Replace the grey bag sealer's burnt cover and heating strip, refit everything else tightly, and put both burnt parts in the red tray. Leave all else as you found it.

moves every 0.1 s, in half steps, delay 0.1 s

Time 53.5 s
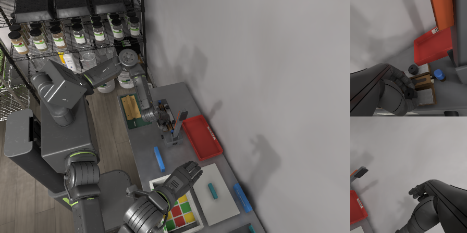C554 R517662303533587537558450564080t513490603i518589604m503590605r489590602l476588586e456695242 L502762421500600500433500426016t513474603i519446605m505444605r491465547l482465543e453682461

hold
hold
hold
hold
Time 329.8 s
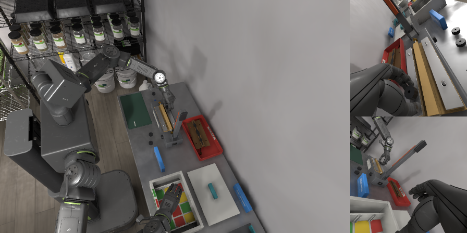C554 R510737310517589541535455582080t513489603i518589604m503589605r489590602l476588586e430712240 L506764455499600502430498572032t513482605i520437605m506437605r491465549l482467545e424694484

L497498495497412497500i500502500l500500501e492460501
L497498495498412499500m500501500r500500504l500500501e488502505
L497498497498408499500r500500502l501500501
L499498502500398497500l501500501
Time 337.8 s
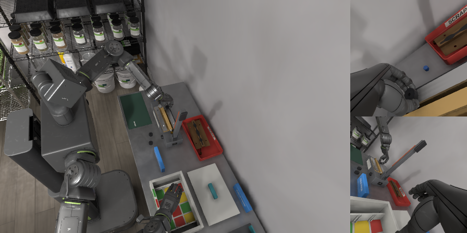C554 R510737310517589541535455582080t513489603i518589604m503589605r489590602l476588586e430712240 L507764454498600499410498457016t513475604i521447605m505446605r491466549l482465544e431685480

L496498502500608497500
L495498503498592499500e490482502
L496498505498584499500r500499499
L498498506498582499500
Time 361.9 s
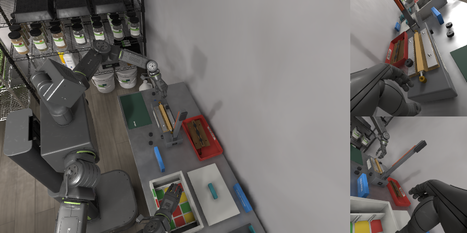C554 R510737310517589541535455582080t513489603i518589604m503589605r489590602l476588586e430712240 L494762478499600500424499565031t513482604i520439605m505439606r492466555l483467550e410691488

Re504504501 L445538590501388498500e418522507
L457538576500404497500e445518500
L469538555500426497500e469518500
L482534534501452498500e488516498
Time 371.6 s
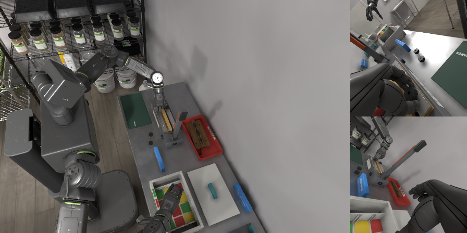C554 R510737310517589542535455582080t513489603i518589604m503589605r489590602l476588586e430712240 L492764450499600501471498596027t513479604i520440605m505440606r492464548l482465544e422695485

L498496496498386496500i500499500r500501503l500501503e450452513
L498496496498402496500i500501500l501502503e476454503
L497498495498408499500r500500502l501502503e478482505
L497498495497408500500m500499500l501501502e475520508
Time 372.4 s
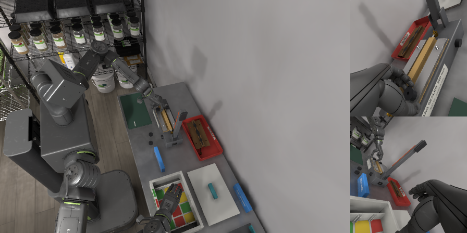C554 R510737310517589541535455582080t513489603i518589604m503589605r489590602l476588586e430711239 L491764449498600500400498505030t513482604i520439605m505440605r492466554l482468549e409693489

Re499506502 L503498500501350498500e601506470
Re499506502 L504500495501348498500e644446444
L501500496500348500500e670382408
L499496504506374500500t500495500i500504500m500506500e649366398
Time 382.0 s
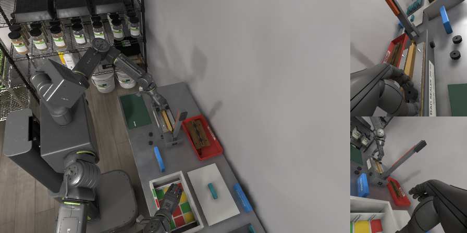C554 R510737309517589542535455582080t513489603i518589604m503589605r489590602l476588586e430711240 L491764449499600501414499551031t513482604i520438605m506439605r492466554l482467547e411688488

L500498500500396497500l500500501
L502498501500380497500m499500501l500500501
L503498503501364496500m499499501l500500501
L503498500503352497500l500500501e590518474
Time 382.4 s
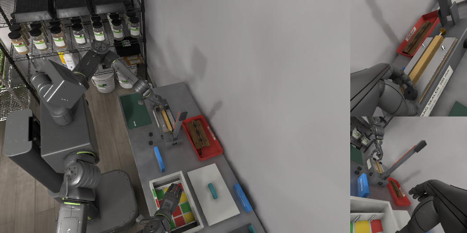C554 R510737310517589541535455582080t513489603i518589604m503589605r489590602l476588586e430712240 L491764449498600500400498492030t513482604i520438605m505440605r492466555l482467549e409693488

Re500496500 L503498497501348498500l500500501e628474454
L502500494500348500500i500500501e664402418
L502498501503362500500t499497500i500501501m500504500e660370397
L501494508507406501500t499491500i500498501m500507500e613392413
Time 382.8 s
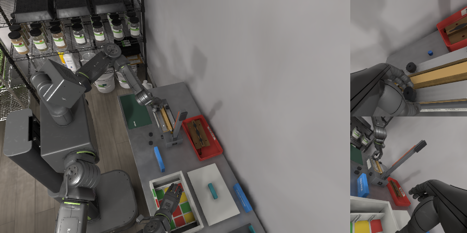C554 R510737310517589541535455582080t513489603i518589604m503589605r489590602l476588586e430712240 L492764447500600497441497419029t513482604i519442605m505438606r492466555l482467550e427691482

L497494510507450501500t500498500i500498500m500502499e558434444
Lt501493498i500502499m500503498r500500499l500500499
Lt502485495i499509498m500508496r500500497l500500498
Lt502481494i499512498m500510497l501500498
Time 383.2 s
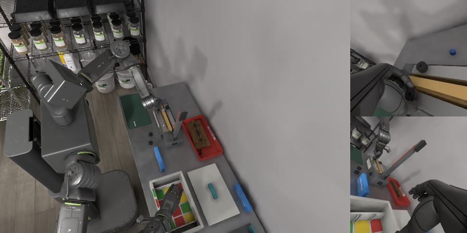C554 R510737309517589541535455582080t513489603i518589604m503589605r489590602l476588586e430712240 L492764449500600500469500405021t514476604i520443604m505443604r492466555l482467549e441677471

Lt501481494i499510498l501499498
Lr500500498l501499498
Lt500480493i499510497m500508497r500500498
Lm500509497r500500498l500500498
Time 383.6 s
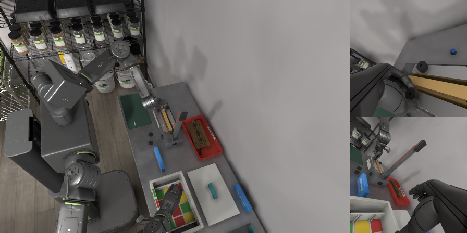C554 R510737309517589542535455582080t513489603i518589604m503589605r489590602l476588586e430712240 L492764449500600501469500405017t514475604i520445605m505446604r492466552l482466546e442676471

Lr500500498l500500498
hold
L499500502500502500500r500499498l500500498
L499500502500536500500
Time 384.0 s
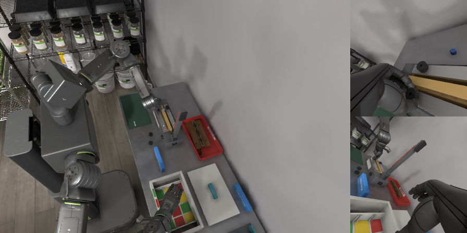C554 R510737309517589542535455582080t513489603i518589604m503589605r489590602l476588586e430712240 L492764449500600501469500405017t514475604i520446605m505446604r492466549l482466544e442676471

L499500502497582500500
L497500500497624500500e398520574
L494500500497644500500r500499499l500499500e364556589
L494500500498650499500e349582585
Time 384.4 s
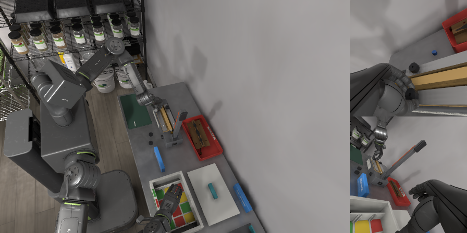C554 R510737309517589542535455582080t513489603i518589604m503589605r489590602l476588586e430712240 L492764449499600499430499429017t513475604i520446605m505446604r492465548l482466543e434676476

L495500503500650497500e363574562
L495500503500638497500e405540535
L496500502500618497500
L499500502500600497500
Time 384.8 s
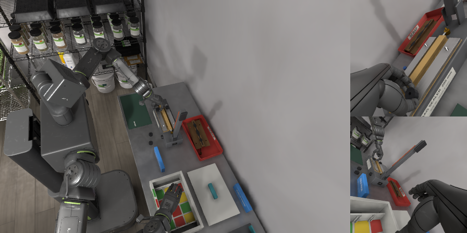C554 R510737310517589541535455582080t513489603i518589604m503589605r489590602l476588586e430712240 L492764449498600501400498506017t513474604i520445605m505445604r492465547l482465543e413687488

L500500503498590499500e500494500
L499500504498588499500t503481493r499499499
L499500502498592499500
L499500502497598500500
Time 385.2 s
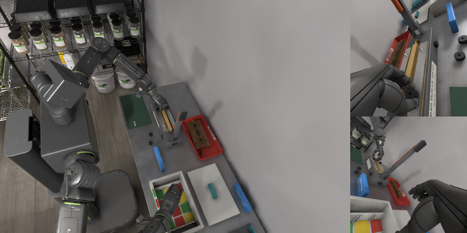C554 R510737309517589542535455582080t513489603i518589604m503589605r489590602l476588586e430712240 L492764449499600502417499556017t514474604i520445605m505445604r491464547l482465543e411686488

L499500502497616500500
L499500502496632502500e579540475
L498500499496646502500
L498500499496640502500t500487496i499509498m500507498
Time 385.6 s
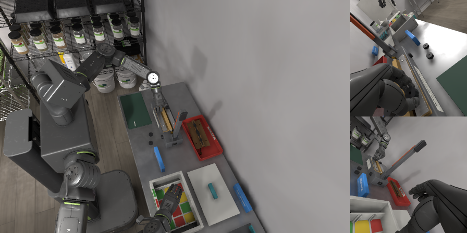C554 R510737309517589542535455582080t513489603i518589604m503589605r489590602l476588586e430712240 L492764450500600501470499595016t515474604i520444605m505445605r491464547l482465543e417694486

L497500497497598500500t500496499i500503499m500502499
L496500499499552502500t500501500i500499500m500499500
Lt500501500i500498500
L494500500500492503500t500501500i500498500m500498500e500494500
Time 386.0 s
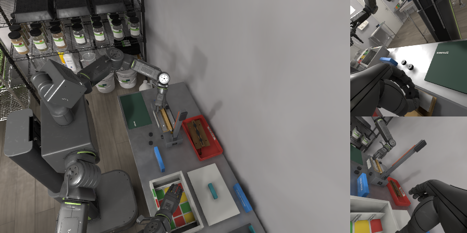C554 R510737309517589542535455582080t513489603i518589604m503589605r489590602l476588586e430711240 L492764449501600500523500597020t515476604i520443605m505444605r491464547l482465543e430697481

L497500500502446501500t500502500i500497500m500498500
L497498500502400501500t500504500i500497500m500496500
L496498499500366500500t500503500i500499500e404478542
L494496500498358499500t499504500i500499500m500498500r500501503l500500501
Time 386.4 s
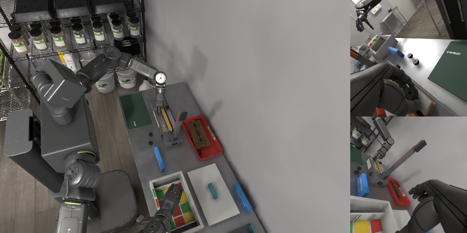C554 R510737309517589542535455582080t513489603i518589604m503589605r489590602l476588586e430711240 L492764450499600501490499599026t515478604i520440605m505441605r491464547l482465543e426696483

L496496499498370496500l500502504
L497496497497386497500t498503500r500502506l500501503e450454513
L497498495497398497500r500500503e472462505
L498498493498404499500r500500503l501501502e474490506
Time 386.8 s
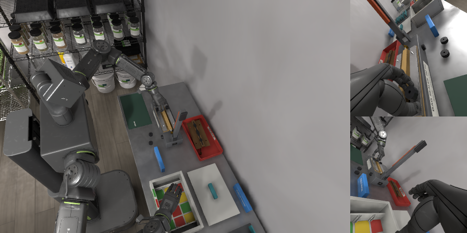C554 R510737310517589541535455582080t513489603i518589604m503589605r489590602l476588586e430711240 L492764450499600501425499566030t514482604i520439605m505439605r491466551l481466546e413691488

L497498495498404499500l501501503
L500498497498402499500m500499501
L502496501500388497500r500500501
L503498503500370497500
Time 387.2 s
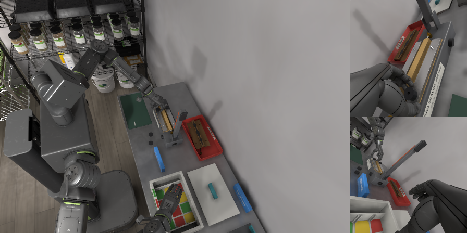C554 R510737310517589541535455582080t513489603i518589604m503589605r489590602l476588586e430712240 L491764449498600500401498517030t513482604i520439605m505440605r491465553l482467549e409691489

L504498501501356496500r500501501
L503498500503348497500e608506466
L502500494501348498500e651432434
L500500497503352500500t500499500i500500501m500501500r500500501l500500501e671372401
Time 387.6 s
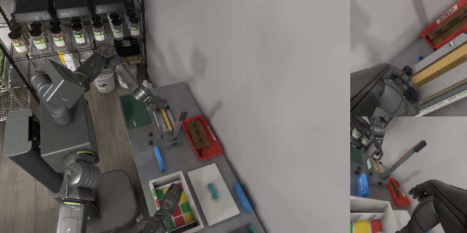C554 R510737310517589541535455582080t513489603i518589604m503589605r489590602l476588586e430712240 L492764449499600498420498440030t513482604i520441605m505439605r491466555l482467549e418696486

L500496506506386500500t500493501i500503501m500508500e635372402
Li500498501m500501500e578412430
Lt500494499i499500500m500503499r500500499l501500499
Lt501489496i499503498m500505497r500500497l501500498
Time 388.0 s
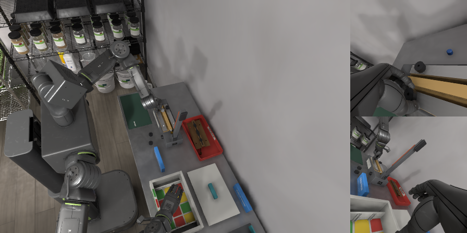C554 R511738309517589542535455582080t513489603i518589604m503589605r489590602l476588586e430712240 L492764448500600500468500405022t513477605i520444605m505441606r491466555l482467550e440678472

Lt502478491i499514496m499514495
Lt501482494i499512497m499511497l501500498
Lt501480493i498512497r500500498l501500498
Lr500500498
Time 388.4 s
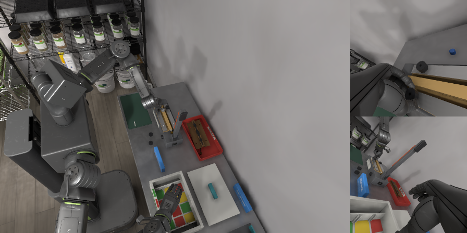C554 R510737309517589542535455582080t513489603i518589604m503589605r489590602l476588586e430712240 L492764449500600500469500405017t514475604i520446605m505446604r491466553l483467548e442676471

Li498510497r500500498l500500498
Lr500500498l500500498
hold
Lr500499498l500499498
L496498502500514500500
L496498502500556500500
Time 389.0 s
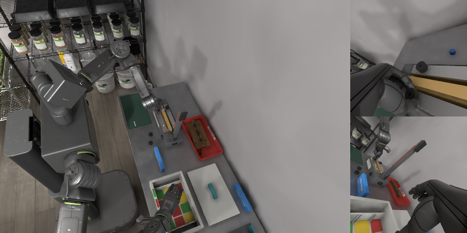C554 R510737309517589542535455582080t513489603i518589604m503589605r489590602l476588586e430712240 L492764449500600500468500405017t513475604i520446605m504446605r492466549l482467544e442676471

L496498502499604502500r500499498l500499499e425504554
L494500500497636500500e380540582
L494500500498648499500e353572590
L496500502498652499500e352584576
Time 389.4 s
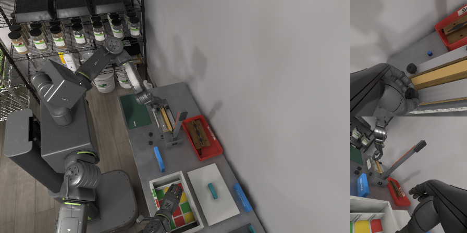C554 R510737309517589542535455582080t513489603i518589604m503589605r489590602l476588586e430712240 L492764449499600499422498437016t514474604i520445605m504445605r492465547l482466543e432677478

L495498503501646498500t500481493i498511497m501509497r500499500l500499500e383558548
L496498502500628497500
L496498502498610496500
L497498503498596496500t500482493i499513496m500510496e496484499
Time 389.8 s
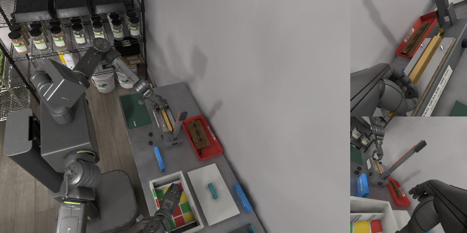C554 R510737310517589541535455582080t513489603i518589604m503589605r489590602l476588586e430711240 L492764449498600501401498513016t513474604i520445605m505445605r492464547l482465543e412687488

L499498504500590497500e503510500
L500500503500590497500
L500498503498594499500
L500500503497606500500
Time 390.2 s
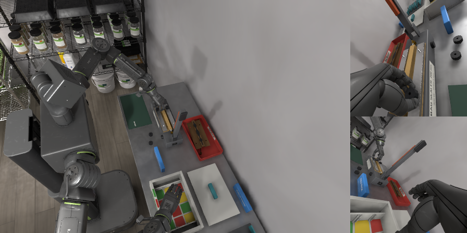C554 R510737309517589542535455582080t513489603i518589604m503589605r489590602l476588586e430711240 L492764449499600502421499561016t513474604i521445605m505445605r492464547l482465543e411687488

L499498502497624500500
L499498502497640500500e586534470
L499498502497650500500t501483494
L500498500497622500500t500492498i498506499m500505499
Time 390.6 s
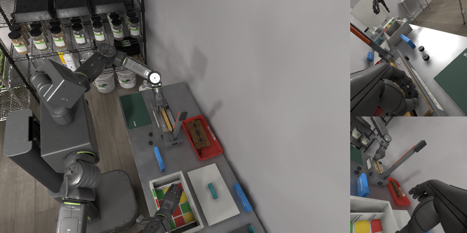C554 R510737309517589541535455582080t513489603i518589604m503589605r489590602l476588586e430711239 L492764449500600501480499598016t513473604i521445605m505445605r492464547l482465543e419695486

L498498499497574500500t500501500i500499500m500501500
L497498500m500499500
Lt500501500i500498500m500498500
L496500502502470501500t500501500i500498500m500497500e481492510
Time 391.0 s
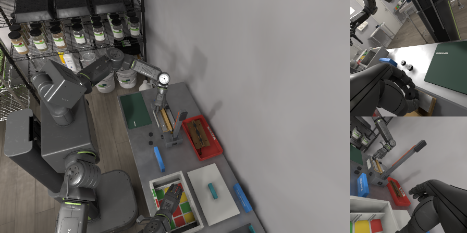C554 R510737309517589542535455582080t513489603i518589604m503589605r489590602l476588586e430712240 L492764449500600500523500597020t514476604i521444606m504444605r492464547l482465543e430697481

L497500500502424501500t500503500i500497500m500497500
L497498500502380501500t499506500i500496500m501495500r500501503l500500502e414478540
L494498500500358500500i499497500m501497500l500502504
L496496499498362499500m501499500r500503504l501503504e416460528
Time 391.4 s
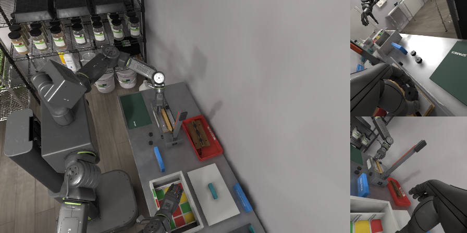C554 R510737309517589542535455582080t513489603i518589604m503589605r489590602l476588586e430712240 L492764450499600502480498598028t513480604i521440606m505439605r492465549l481465544e424696484

L497496497498378496500r500502503l501502504
L498496496498394496500r500501503l500500502
L497498495497402497500l500500502e468480507
L497498495497406497500r500500502e469516508
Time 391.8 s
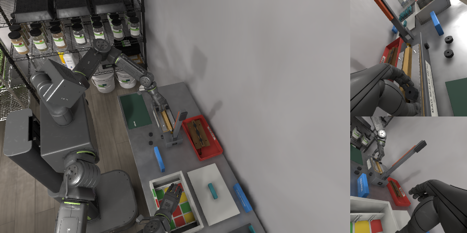C554 R510737310517589542535455582080t513489603i518589604m503589605r489590602l476588586e430711240 L492764450499600502421498561030t513482604i520439606m506439605r492467553l482467548e412689488

L497498497498404499500
L502498501500396497500r500500502l500500501
L503498503500378497500
L504498501501362496500e557530485
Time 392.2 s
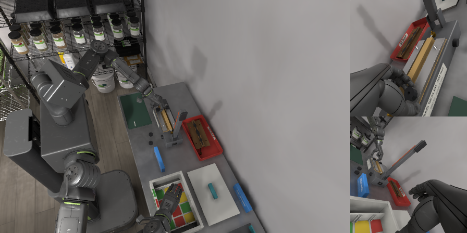C554 R510737310517589541535455582080t513489603i518589604m503589605r489590602l476588586e430712239 L491764449498600500400498509030t513482604i520439606m506439605r492467555l482467550e409692489

L503498500503352497500m499499501e590518474
Re498496499 L503498497501348498500m499498501e632468452
L501500496500348500500e667400414
Re499506502 L502498501503366500500t500496500i500504500m500505499e656368396
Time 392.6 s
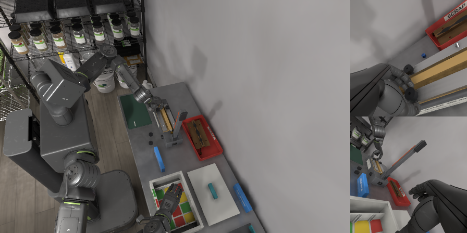C554 R510737310517589541535455582080t513489603i518589604m503589605r489590602l476588586e430711239 L492764448499600498427498432030t513482604i520442605m505438606r492467555l482467550e421695485

L501496508507410501500t500491500i500499500m500508499e609394414
L497494510t500499500i500499500m500502499
Lt500495499i499501500m500502499r500499499l501500499e519474477
Lt501489496i499506498m500505497r500500497l501500498
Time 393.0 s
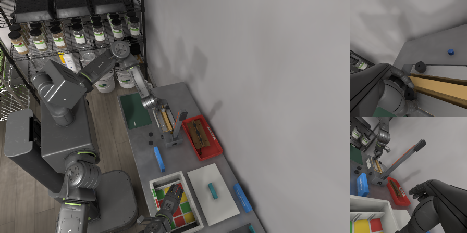C554 R511738309517589542535455582080t513489603i518589604m503589605r489590602l476588586e430711240 L492764448500600500468500405023t513477604i520443605m505442605r492467555l482467550e441678472

Lt502480493i499512497m500511496
Lt501483495i499510498m500508498l501500498
Lt501485496r500500498l500500498
Lt500489497i499507498m500504499r500500498
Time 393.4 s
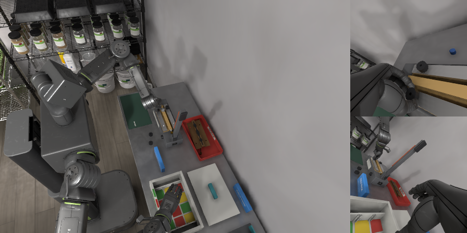C554 R510737309517589542535455582080t513489603i518589604m503589605r489590602l476588586e430712240 L492764449500600500469500405017t513475604i520445605m505445604r492467553l483467548e442676471

L499500502r500500498l500500498
Lr500500498
Lr500500498l500499498
hold
L499500502500530500500
L499500502498576499500r500499499l500499499
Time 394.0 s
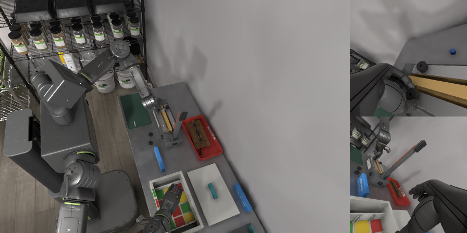C554 R510737309517589542535455582080t513489603i518589604m503589605r489590602l476588586e430712240 L492764449500600500469500405017t513475604i520445605m505445604r492467549l482466544e442676471

L497500500497620500500e405518569
L494500500497642500500t502487496l500499499e369554586
L494500500500650500500t502485495i499507498m500506498r499499499e352584584
L495500503500650497500t503483494i498508498m500508497e362580564
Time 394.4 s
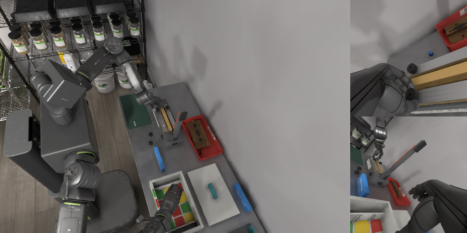C554 R510737309517589542535455582080t513489603i518589604m503589605r489590602l476588586e430712240 L492764449499600499424498435017t512475604i520446605m505444604r492466548l482465544e429679480

L495500503500640497500t503483494i498509498
L496500502498620496500i498510497r500499499e449502514
L497500500498602496500t501484494e486478501
L499500502498590499500e497496500
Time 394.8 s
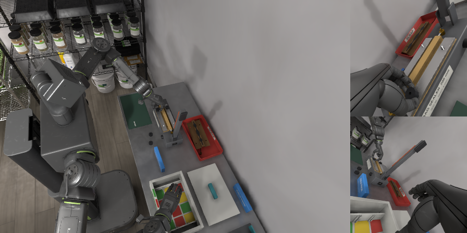C554 R510737310517589541535455582080t513489603i518589604m503589605r489590602l476588586e430712240 L491764449498600501401498512017t514474603i519444605m505444604r491465548l482465543e412687488

L500500503498588499500
L500500503500590500500
L499500502498598499500
L499500502497614500500t499484494m500508497
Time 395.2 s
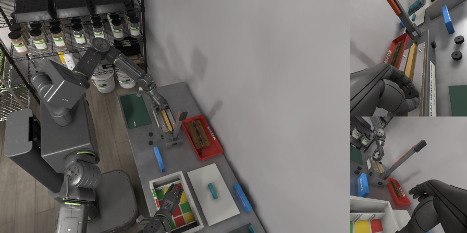C554 R510737309517589542535455582080t513489603i518589604m503589605r489590602l476588586e430712240 L492764449500600501420499560017t515474603i519445605m505445604r492464547l482465543e412688488

L499500502497632500500e575540477
L498500499499646502500
L498498499499642502500t498489497i499509498m500507498
L498498499499602502500t500496499i500503499m500502499
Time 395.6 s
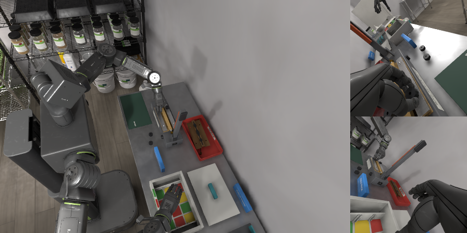C554 R510737309517589541535455582080t513489603i518589604m503589605r489590602l476588586e430712240 L492764450501600501478499598017t515473603i519444605m504444604r492464547l482465543e421695485

L497498500499556502500t501500500i500499500m500499500
Lt501501500i500498500
L494500500502496501500t500501500i500498500m500498500
L497500500502452501500t500502500i500498500m500498500e467492517
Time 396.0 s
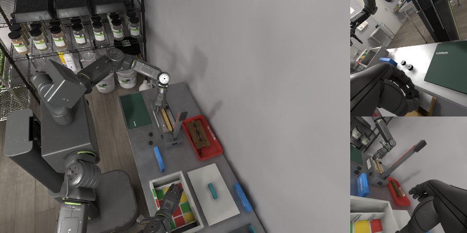C554 R510737309517589541535455582080t513489603i518589604m503589605r489590602l476588586e430712240 L492764449501600500523500597020t515475604i520443605m504443604r492464547l482465543e430697481

L497500500500406500500t500503500i500498500m500497500
L497498500500370500500t500502500e408476540
L494496500498358499500t499504500i500498500r500502502l500501503
L496496499498370499500r500501505e425458523
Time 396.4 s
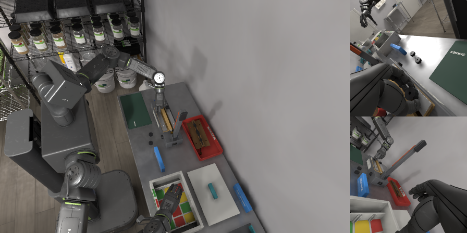C554 R510737309517589542535455582080t513489603i518589604m503589605r489590602l476588586e430712240 L492764450500600501482499598025t515478604i520441605m504440604r492464547l482465543e422696485

L497498497497386497500t498504501m501499501r500501505l501502503
L498498496497400497500r500500503l501502503
L497498495497406497500r500500502e475478505
L497498495498408499500r500500502
